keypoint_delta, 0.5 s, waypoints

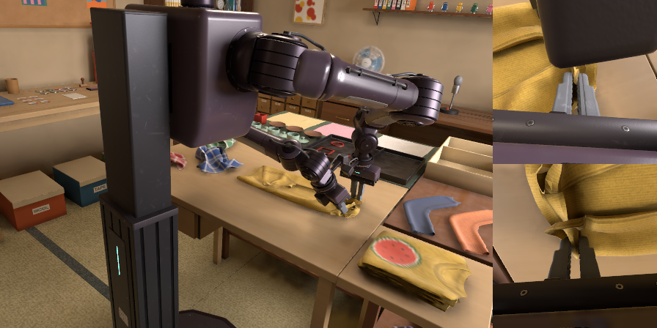R 394 534 1030, 10 99 12, -80 1 60, 10. L 325 533 946, 56 77 29, 47 -1 -88, 6. Base. Camera 1332, 2 39 92, 100 -6 0

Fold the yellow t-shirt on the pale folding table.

R494481505493501504501500498 L495481505498502501492502508 B500500500
